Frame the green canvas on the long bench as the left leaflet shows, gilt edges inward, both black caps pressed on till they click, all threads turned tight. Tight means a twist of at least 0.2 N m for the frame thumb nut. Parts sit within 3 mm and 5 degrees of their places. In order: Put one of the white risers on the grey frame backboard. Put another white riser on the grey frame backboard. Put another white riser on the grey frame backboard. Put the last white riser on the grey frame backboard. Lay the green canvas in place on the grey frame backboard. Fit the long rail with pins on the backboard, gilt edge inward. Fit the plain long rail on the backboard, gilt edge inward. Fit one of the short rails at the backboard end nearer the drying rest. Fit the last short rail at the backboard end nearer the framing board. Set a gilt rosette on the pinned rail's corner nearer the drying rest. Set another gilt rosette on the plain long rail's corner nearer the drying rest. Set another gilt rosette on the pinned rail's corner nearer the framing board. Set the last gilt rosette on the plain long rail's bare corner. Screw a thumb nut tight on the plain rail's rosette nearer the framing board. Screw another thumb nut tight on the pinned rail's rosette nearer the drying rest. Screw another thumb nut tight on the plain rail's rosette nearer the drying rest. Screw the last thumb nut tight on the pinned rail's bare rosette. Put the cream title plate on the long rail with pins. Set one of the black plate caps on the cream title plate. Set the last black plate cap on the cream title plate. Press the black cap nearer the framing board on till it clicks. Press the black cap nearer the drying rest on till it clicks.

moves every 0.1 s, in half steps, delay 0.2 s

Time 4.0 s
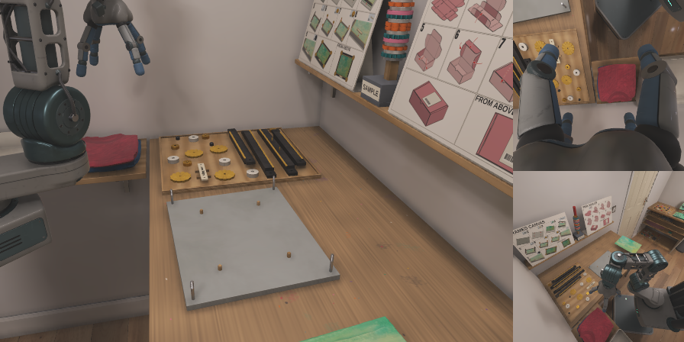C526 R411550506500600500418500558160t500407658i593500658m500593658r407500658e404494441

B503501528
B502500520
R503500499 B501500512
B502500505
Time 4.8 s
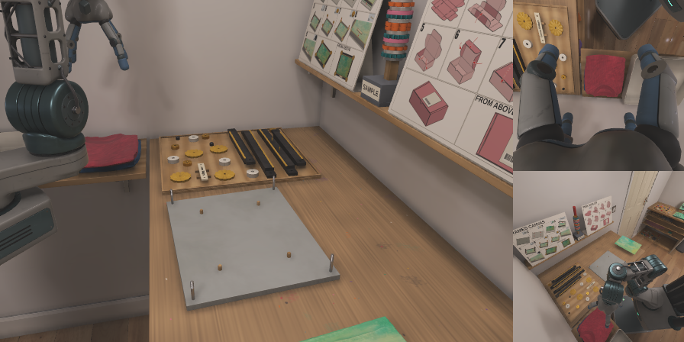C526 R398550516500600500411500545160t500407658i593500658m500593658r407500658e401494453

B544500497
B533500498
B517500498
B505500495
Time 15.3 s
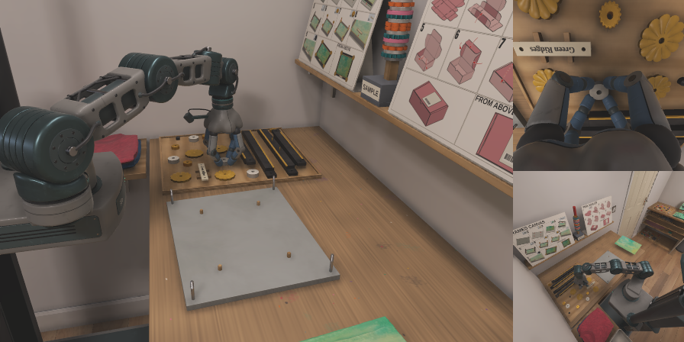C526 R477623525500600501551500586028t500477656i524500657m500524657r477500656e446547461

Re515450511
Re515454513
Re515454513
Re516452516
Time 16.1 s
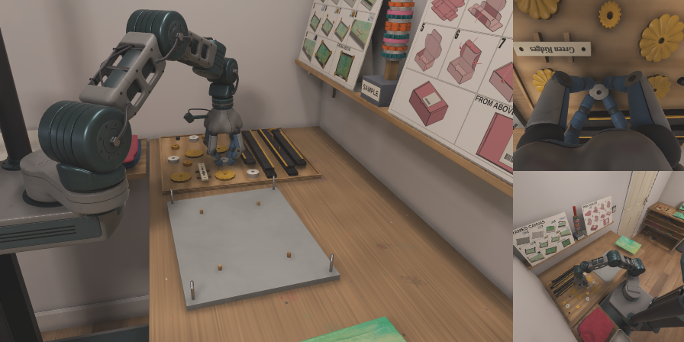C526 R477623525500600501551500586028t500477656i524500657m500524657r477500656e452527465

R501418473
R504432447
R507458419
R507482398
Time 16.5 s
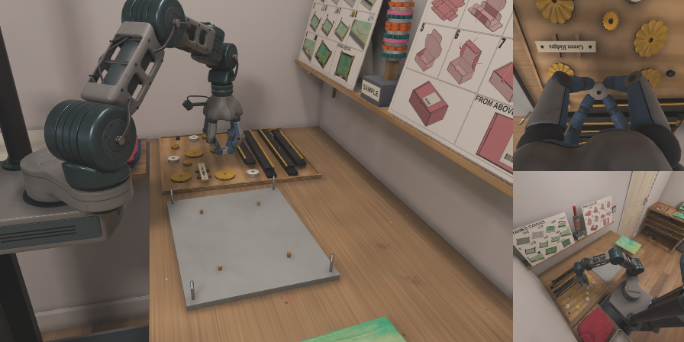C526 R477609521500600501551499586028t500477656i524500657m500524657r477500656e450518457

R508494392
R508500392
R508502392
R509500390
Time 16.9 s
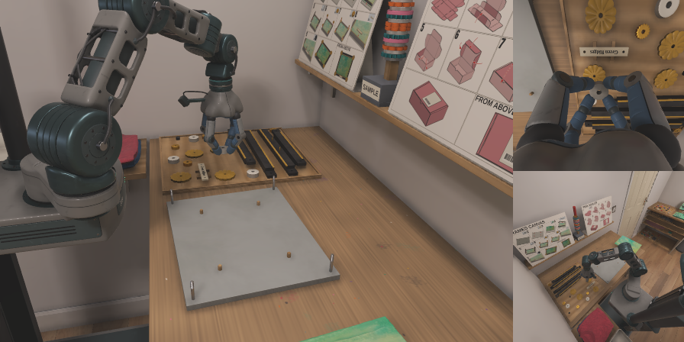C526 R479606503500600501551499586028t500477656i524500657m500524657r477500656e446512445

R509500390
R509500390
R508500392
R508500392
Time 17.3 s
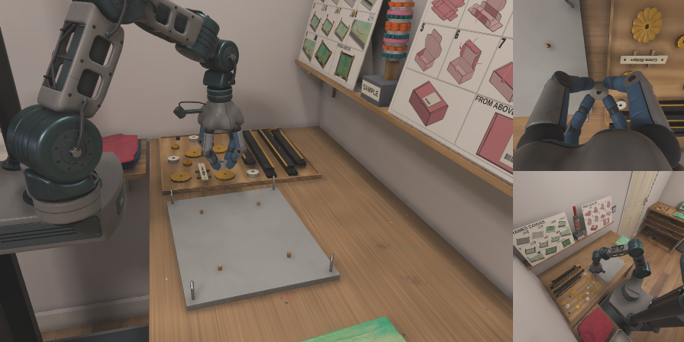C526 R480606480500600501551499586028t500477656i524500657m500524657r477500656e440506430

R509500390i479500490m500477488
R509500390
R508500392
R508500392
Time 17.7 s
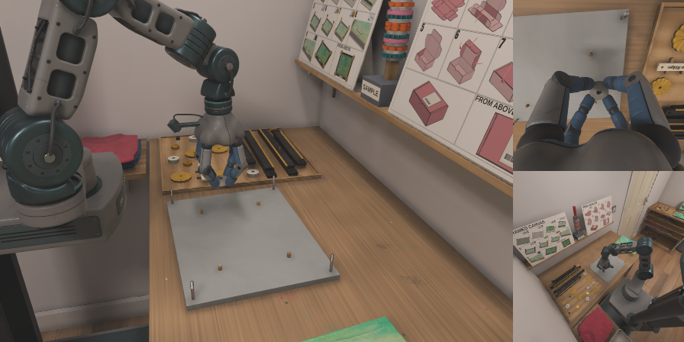C526 R482606457500600501551499586028t500477656i524500657m500524657r477500656e434502418

R511500391
R509502390
R508500392
R507502394
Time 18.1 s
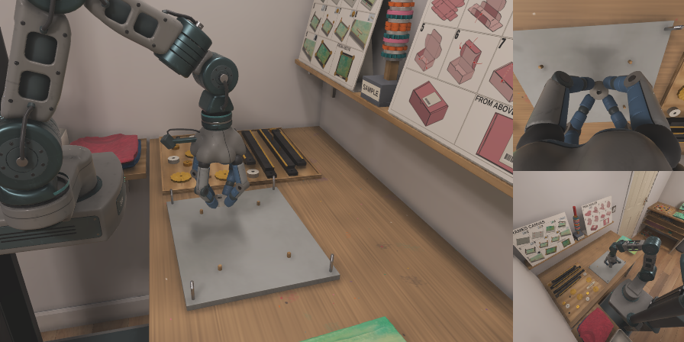C526 R483606431500600501551499586028t500477656i524500657m500524657r477500656e427500407

R509506395
R509522411
R506544437
R502554467e524522490
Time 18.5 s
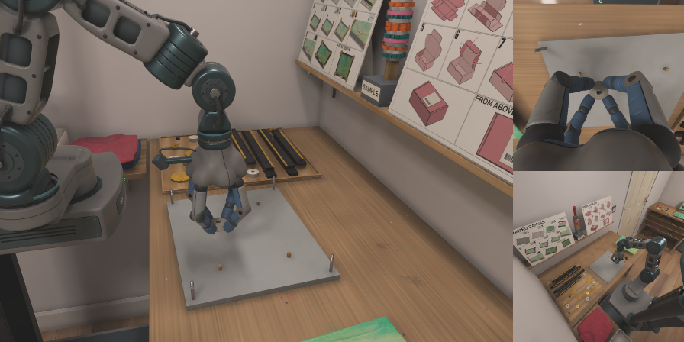C526 R484607412500600501551499586028t500477656i524500657m500524657r477500656e426500402

R501550487e523520497
R499532497e516512500
R502514501e507504499
Re500504504
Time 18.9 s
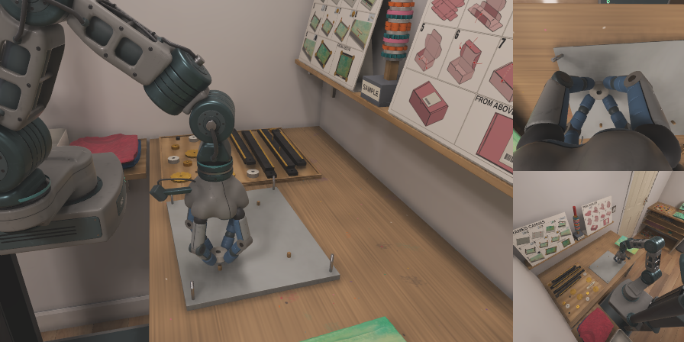C526 R485617403500600501551500586028t500477656i524500657m500524657r477500656e431504400

hold
hold
hold
hold
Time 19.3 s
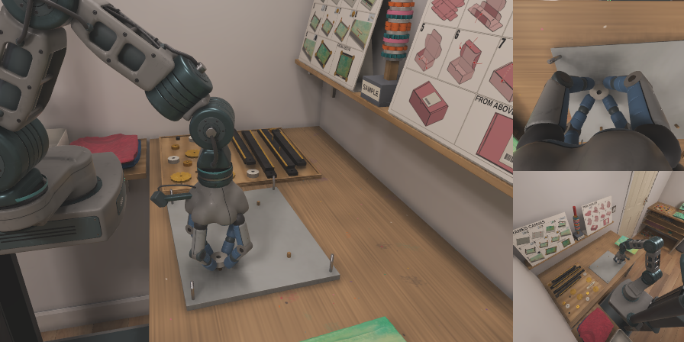C526 R485618403500600500551500586028t500477656i524500657m500524657r477500656e431505400

R500502500
R500508500500502500500
R501516498
R501520498
R500518500
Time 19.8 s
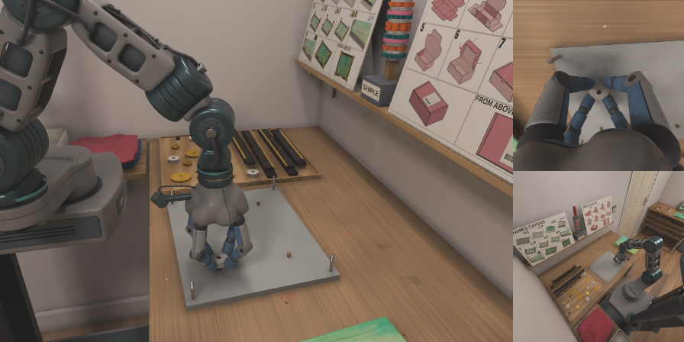C526 R485619403500600500552500586028t500477656i524500657m500524657r477500656e432505400

hold
hold
hold
Rt500509496i484500493m500482491r516500492
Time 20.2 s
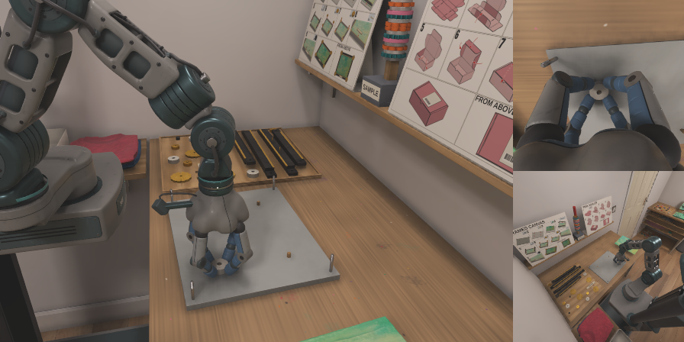C526 R485622403500600500552500585028t500477656i524500657m500524657r477500656e434506400

Rt500503499i495500498m500494497r505500498
Rt500499500i501500500m500501500r499500500
Rt500497500i503500500m500503500r497500500
Rt500495500i505500500m500505500r495500500
Rt500494500i506500500m500505500r494500500
hold
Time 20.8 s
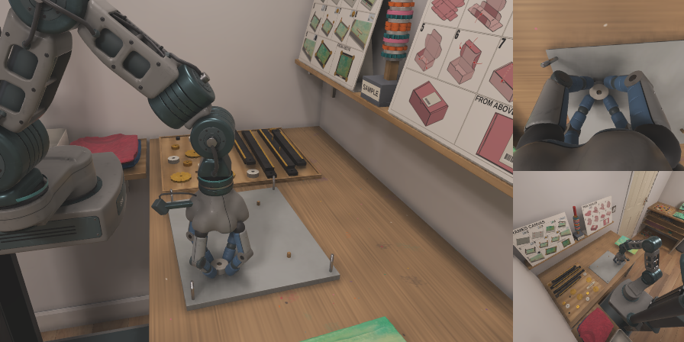C526 R485622403500600500552500585034t500474656i527500658m500527657r474500657e434506400

Rt500498501
R500496500t500499501i501500500
R500472500
R501444503
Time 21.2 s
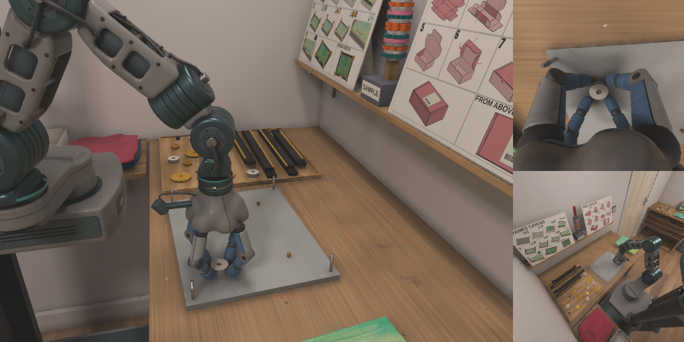C526 R485622403500600500552500585043t500469657i531500658m500531657r469500657e434506400

R503426520
R505428544
R511452575
R512480596
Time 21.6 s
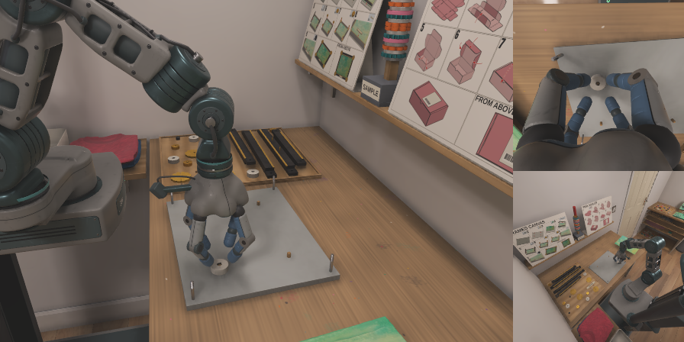C526 R486610405501600500552500585044t500469657i532500658m500531657r469500657e427502401

R513496608
R512500610
R512500610
R514500611e535514545
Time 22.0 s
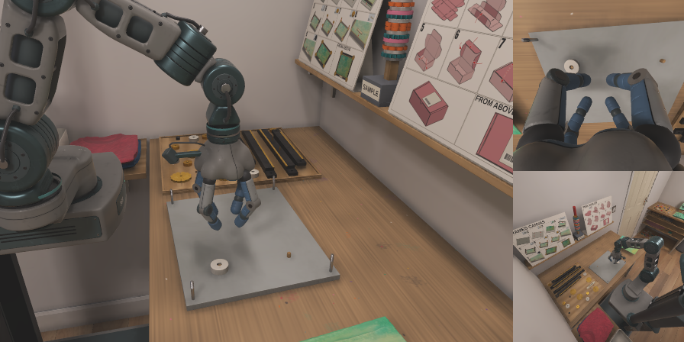C526 R488606425500600500552500585044t500469657i532500658m500531657r469500657e431501408

R514500611
R512500610
R513500608
R513500608
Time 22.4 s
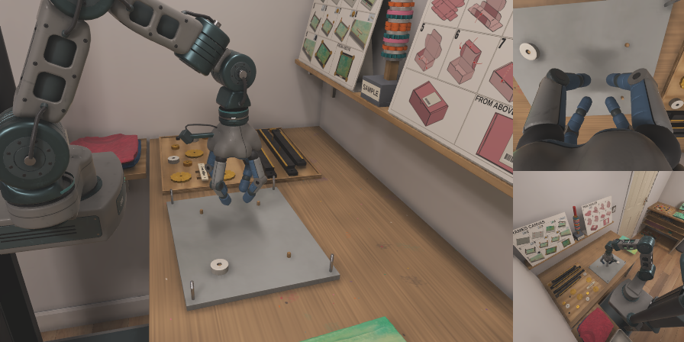C526 R491606445500600500552500585044t500469657i532500658m500531657r469500657e437503415

R513500608
R513500608
R514500611e534526562
R512500610e534532567
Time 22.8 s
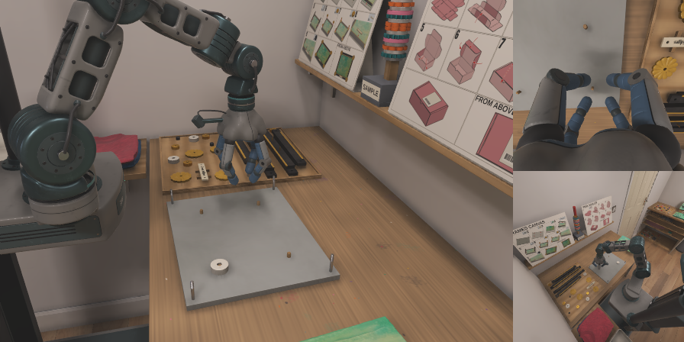C526 R494606471500600500552500585044t500469657i532500658m500531657r469500657e448507430

R513502608
R513506604
R510524588
R507542566
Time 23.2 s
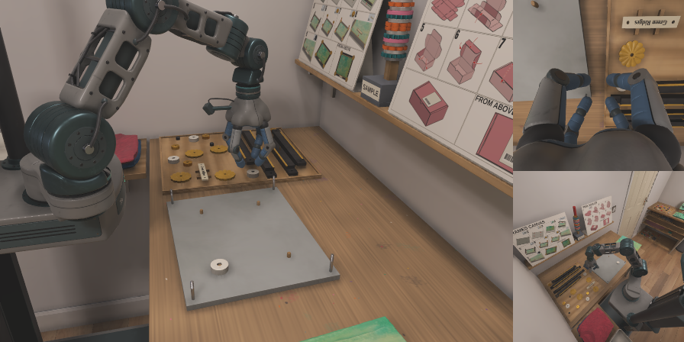C526 R497606494500600500552501585044t500469657i532500658m500531657r469500657e455514445

R504550534
R503544511
R500524500
R501508498
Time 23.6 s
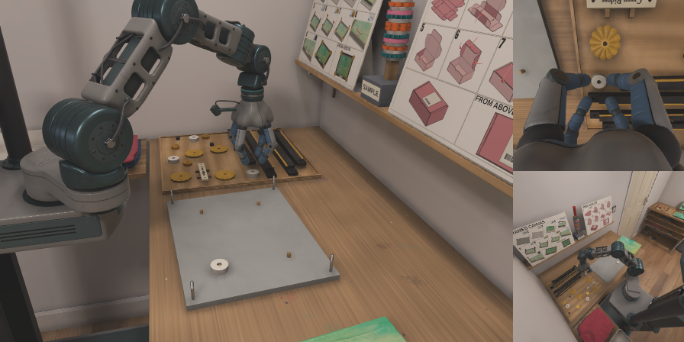C526 R498614506500600500552501585044t500469657i532500658m500531657r469500657e460519453

hold
hold
hold
hold
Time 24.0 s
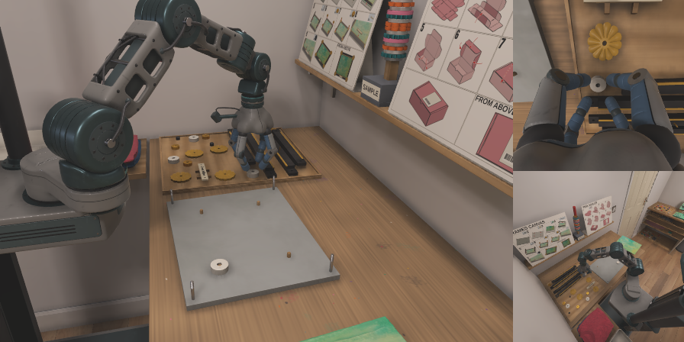C526 R499616505500600500552500585044t500469657i532500658m500531657r469500657e460519453

R498514499500498500500
R497530498
R497536498500498500500
R498528499
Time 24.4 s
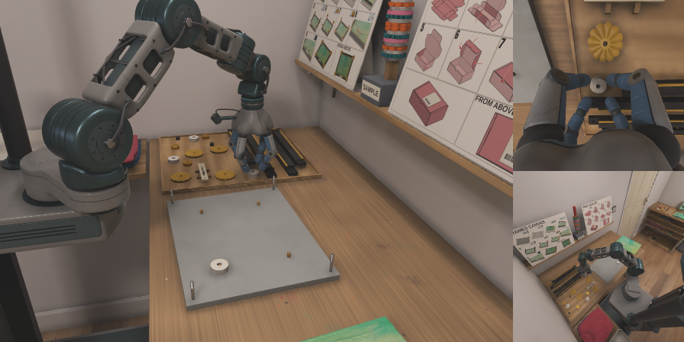C526 R498618505500600500551500586044t500469657i532500658m500531657r469500657e460520454

R500516500
hold
hold
Rt500505500i495500500m500496500r504500500
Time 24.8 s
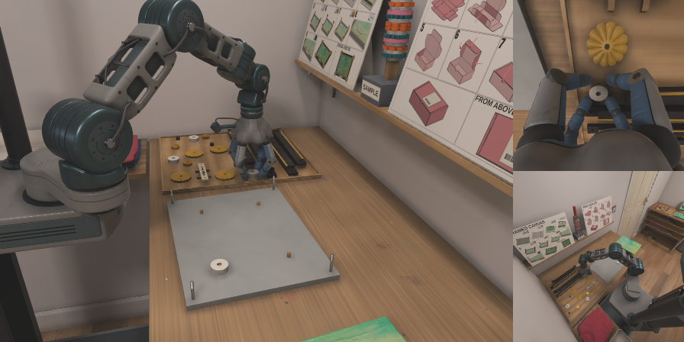C526 R498623505500600500551500586044t500469657i532500657m500531657r469500657e461522455

hold
Rt500505500i495500500
Rt500506500i495500500m500496501r504500501
Rt500506500i495500500m500496501
Rt500507499i495500500m500495500r505500500
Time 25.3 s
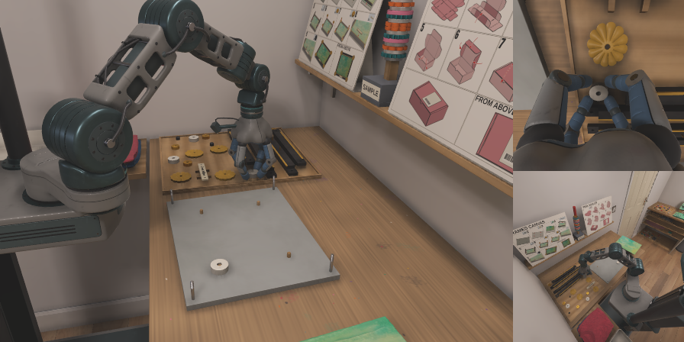C526 R498623505500600500551500586037t500472658i527500658m500528657r472500657e461522455

Rt500507499i500500499m500500499r500500499
Rt500505498i494500497m500493497r507500497
Rt500510495i485500493m500484493r516500493
Rt500515492i477500489m500476488r524500489
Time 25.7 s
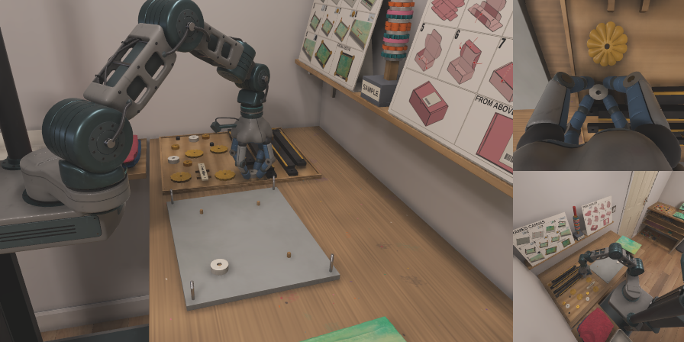C526 R498623505500600500551500586031t500477658i524500658m500526658r474500658e461522455

R500498500t500515492i477500488m500475488r524500488
R500470500i478500489
R501440498t500514493
R505422480e485470469
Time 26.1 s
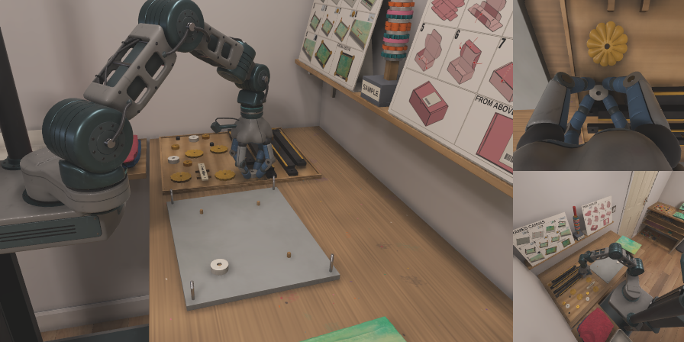C526 R498622505500600500551500586028t500478657i522500657m500525657r476500657e460521454

R510424457e481470453
R519446426e486474444
R524474404e489478439
R525494390e488486436
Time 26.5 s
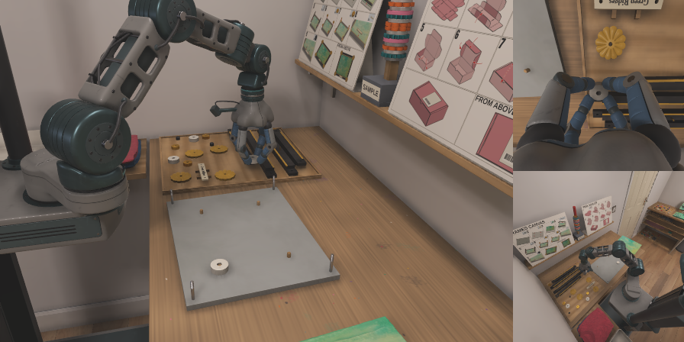C526 R499607499500600500551499586028t500478657i522500657m500525657r476500657e457514445

R526500388
R526500388
R528500389
R528500389
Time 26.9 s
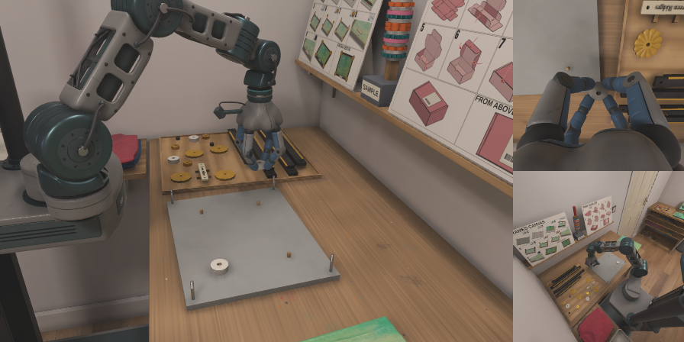C526 R504606479500600500551500586028t500478657i522500657m500525657r476500657e454512435

R528500389
R526500388
R526500388i478501489r524501488
R526500388i478501489r524501488
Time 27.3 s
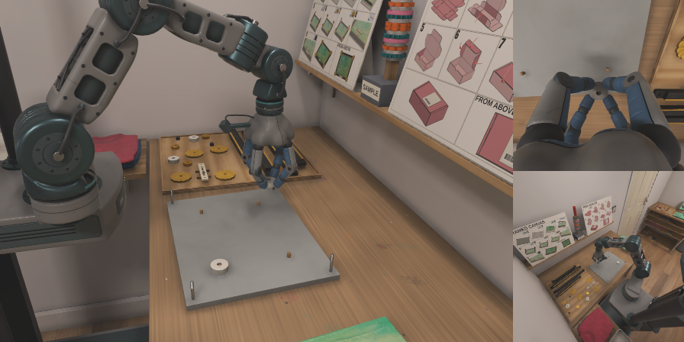C526 R510606453500600501551500586028t500478657i522500657m500525657r476500657e452509421

R528500389i478501489r524501488e500508454
R528502389i478502489r524502488e500512454
R525508395i478502489r524502488
R520530415t500513494i478502489r524502488
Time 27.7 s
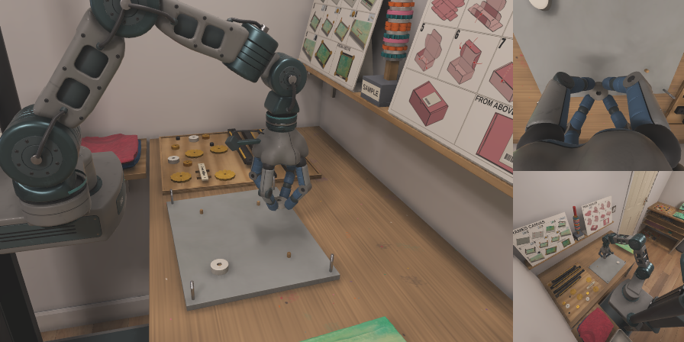C526 R515606433500600501551500586028t500478657i522500657m500525657r476500657e452510413

R516550443i478502489r524502488
R508554470i478502489r524502488
R501546489i478502489r524502488
R498526499i478502489r524502488
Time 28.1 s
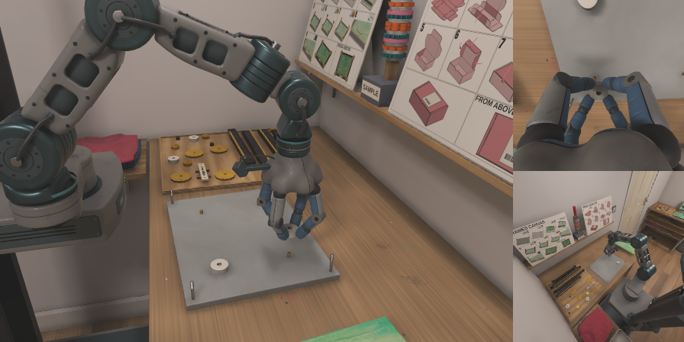C526 R519611414500600501551500586028t500478657i522500657m500525657r476500657e455513406

R499508502i478502489m500475487r524502488
Ri478502489r524502488
Ri478502489r524502488
Ri478502489r524502488
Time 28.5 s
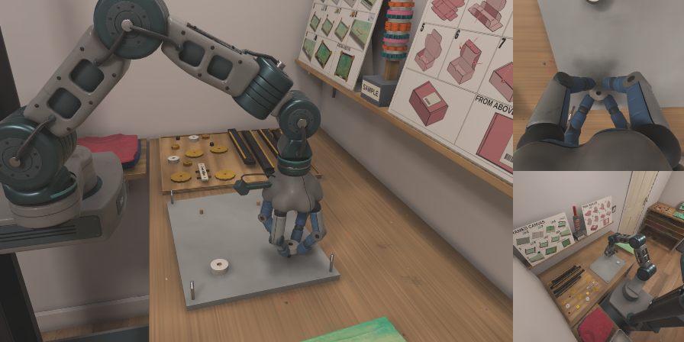C526 R519618413500600500551500586028t500478657i522500657m500525657r476500657e457515406

Ri478502489r524502488
Ri478502489r524502488
Ri478502489r524502488
Ri478503489r524503488
Ri478503489r524503488
Ri478503489r524503488
R500506500i478503489r524503488
R497516498i478503489r524503488
R497522498i478503489r524503488
R498520499i478503489m499475487r524503488
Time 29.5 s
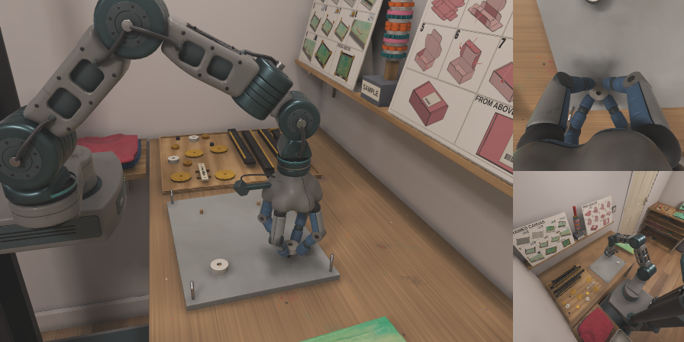C526 R519618413500600500551500586028t500478657i522500657m500525657r476500657e458515406

R499514502i478503489m499475487r524503488
Ri478503489m499475487r524503488
Ri478503489m499476488r524503488
Ri478503489m499476488r524503488
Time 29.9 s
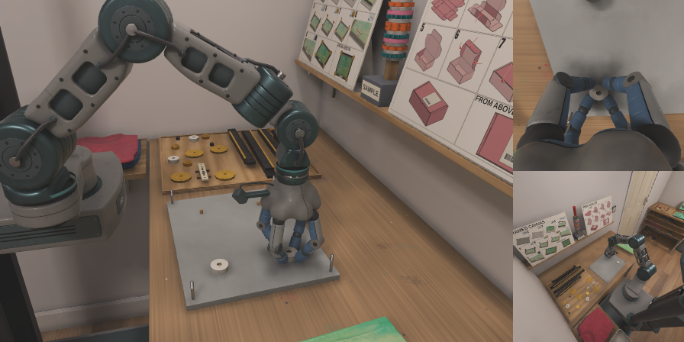C526 R518622413500600500551500586028t500478657i522500657m500525657r476500657e459517406

Ri478503489m499476488r524503488
Ri478503489m499476488r524503488
Ri478503489m499476488r524503488
Rt500510496i483503492m499481491r518503491
Rt500503499i494501498m500494498r506501498
Rt500499500i501500500m500501500r499500500
Rt500497500i503500500m500503500r497500500
Rt500495500i505500500m500505500r495500500
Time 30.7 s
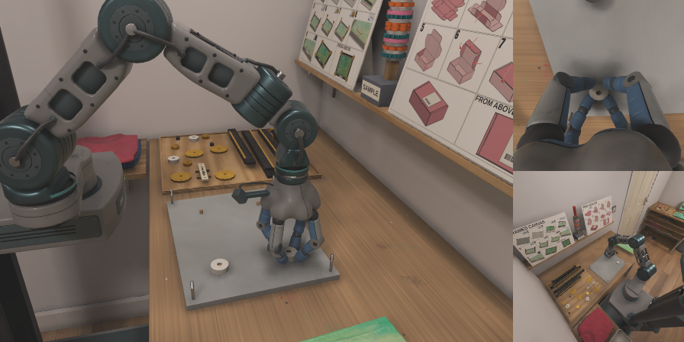C526 R518622413500600500551500586029t500477657i523500657m500526658r475500658e459517406

Rt500492500i507500500m500507500r493500500
Rt500493500m500507500r493500500
Rt500494500m500506500r494500500
R500496500m500504500r498500500
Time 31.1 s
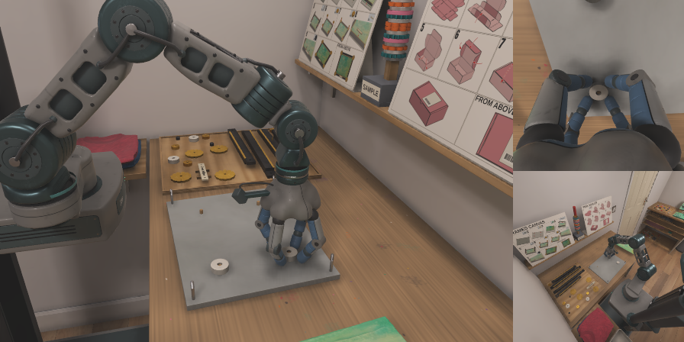C526 R518622413500600500551500586044t500469657i530500657m500532657r468500657e459517406

R500470500t500499500m500501500
R498440503t500503499i496500499m500496499r504500499
R489424524500498500500t500509498i488500496m500487496r512500496
R477428549t500502500i496500499m500496499r504500499
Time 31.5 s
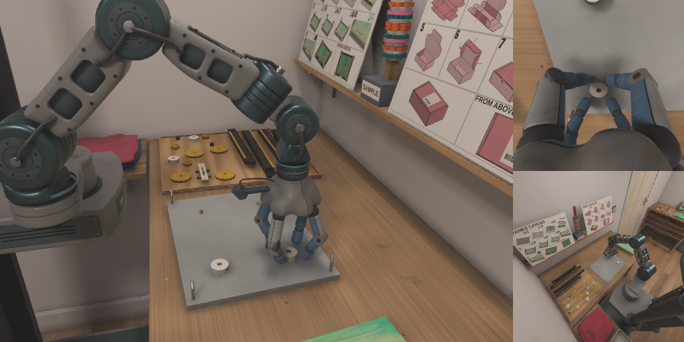C526 R518618413500600500551500586049t500467657i531500657m500535657r466500657e458516406

R464454576499496502500t500506498i491500497m500490497r510500497e463480525
R455482596t500496501i507500502m500504502r495500502
R451496603
R452500606500496500500
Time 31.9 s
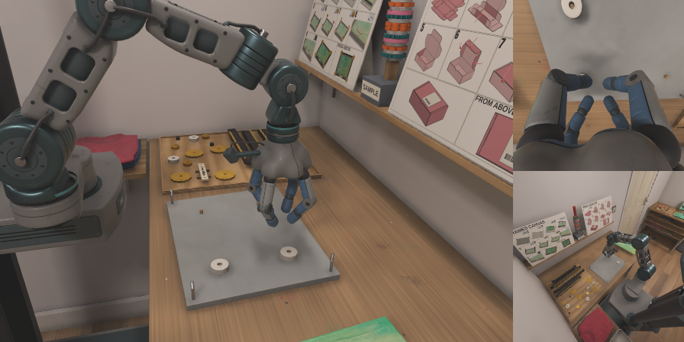C526 R512606428500600500549500587033t500473656i523500655m500525655r475500655e449509411

R450500605i504500501
R449500607502496501500
R449500607502496501500
R450502605
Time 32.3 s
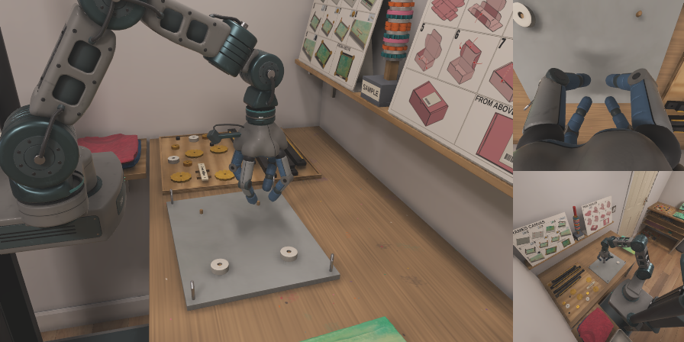C526 R503606447500600499547501588043t500469657i531500657m500531657r469500657e446507417

R450500605502496501500e494506543
R450500605e497512546
R450500605500496500500
R452500606500496500500
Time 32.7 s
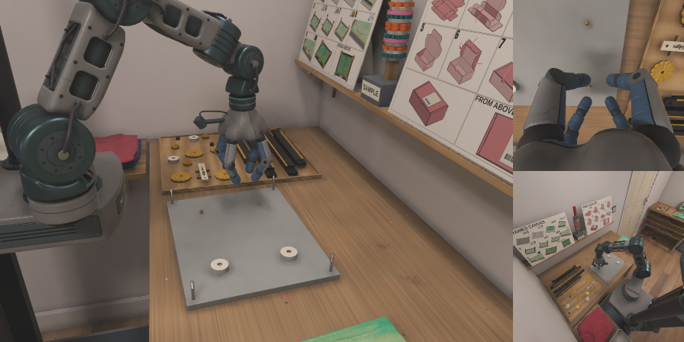C526 R492606470500600500545500589043t500469657i531500657m500531657r469500657e445506426

R452500606502496501500
R450500605502496501500
R450500605
R450500605500496500500
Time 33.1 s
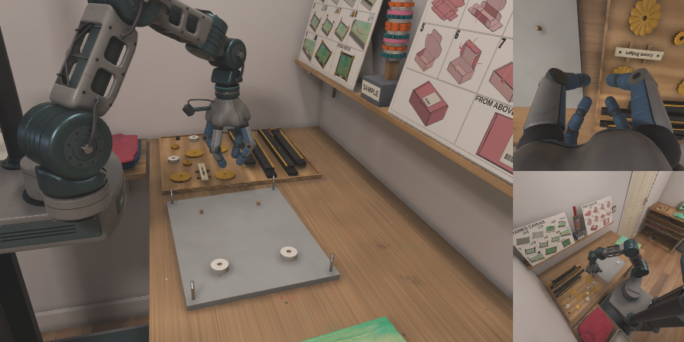C526 R481606494500600500543500590043t500469657i531500657m500531657r469500657e446509441

R451500603e501524564
R450500605502496501500e502528570
R450500605502496501500e501528572
R450500605e499530575
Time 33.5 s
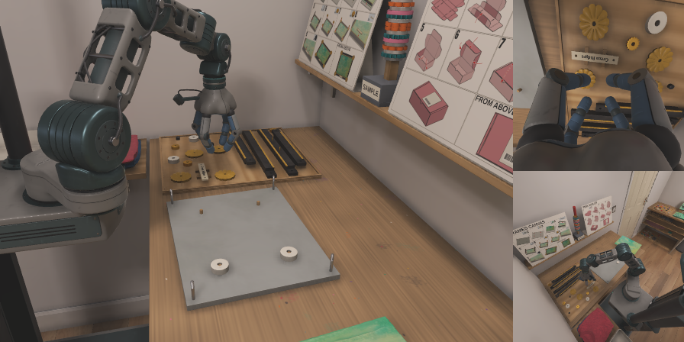C526 R471606517500600499541501591043t500469657i531500657m500531657r469500657e447513455

R450500605500496500500
R450500605
R452500606503496499500
R450500605503496499500
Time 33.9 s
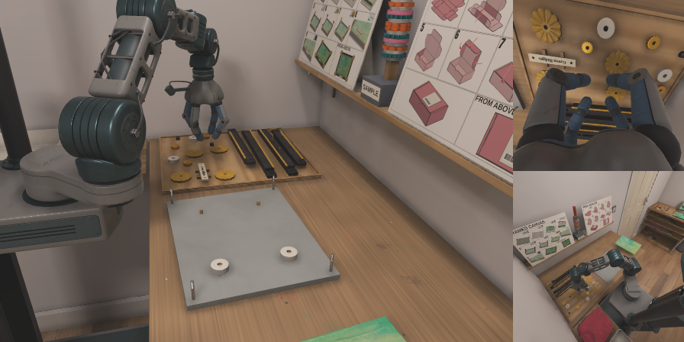C526 R461606539499600499538501592043t500469657i531500657m500531657r469500657e447520472

R450500605
R451504603500498500500
R458522587500496500500
R467542567e487546559
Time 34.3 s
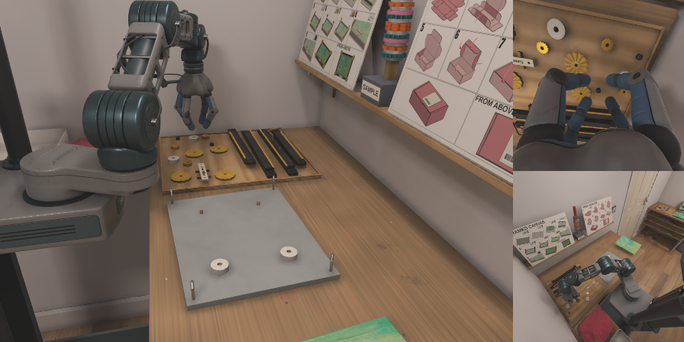C526 R451606561500600499537501593043t500469657i531500657m500531657r469500657e445527491

R481550538
R494546515503500499500
R502526501
R502510497
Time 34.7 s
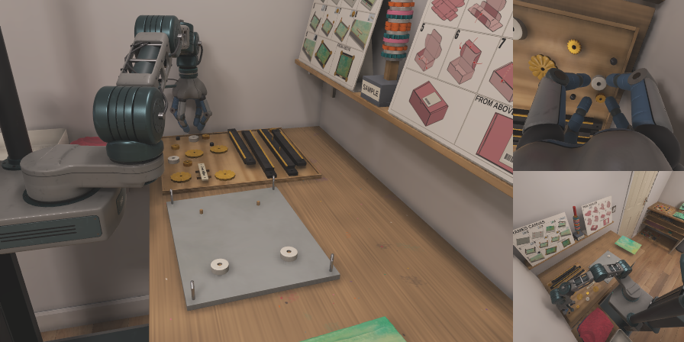C526 R446615571500600499535501594043t500469657i531500657m500531657r469500657e443534501

R500500500
hold
hold
hold
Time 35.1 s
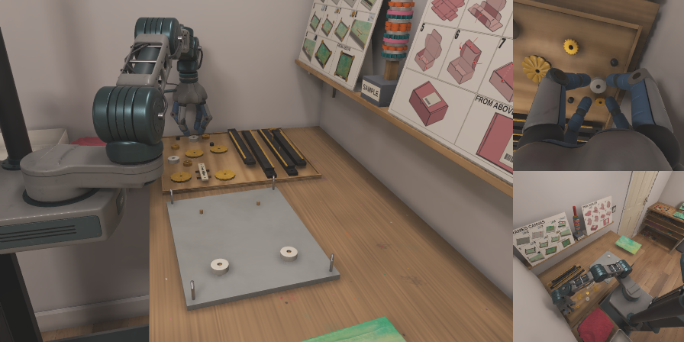C526 R446616571500600500535500594043t500469657i531500657m500531657r469500657e443535501

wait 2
R503514499
R505528498
R504534500
R503530499
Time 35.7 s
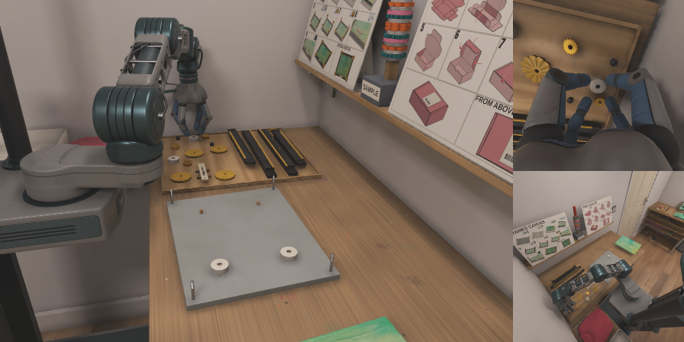C526 R446617571500600500535500594043t500469657i531500657m500531657r469500657e443535501

R500518500
hold
hold
Rt500504500i496500500m500496500r504500500
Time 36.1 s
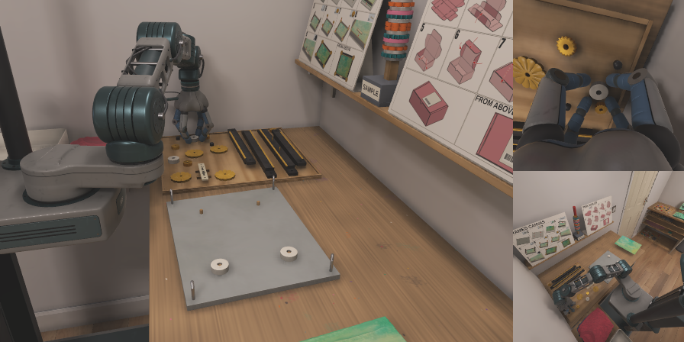C526 R447623571500600500535500594043t500469657i531500657m500531657r469500657e443537502

hold
Rt500504500i496500500m500496500r504500500
Rt500504500i495500500m500496500r504500500
R501502498t500504500i495500500m500496500r504500500
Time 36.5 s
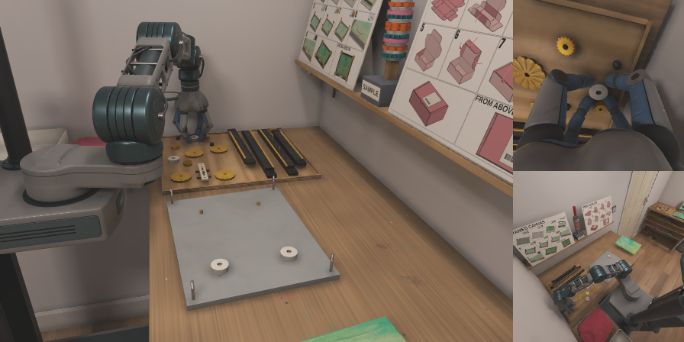C526 R447623571500600500535500594037t500472657i529500657m500528657r472500657e443537502

Rt500504500i495500500m500496500r504500500
Rt500499500i494500499m500501500r499500500
Ri493500499m500501500r499500500
hold
Rt500504499i494500498m500493498r506500498
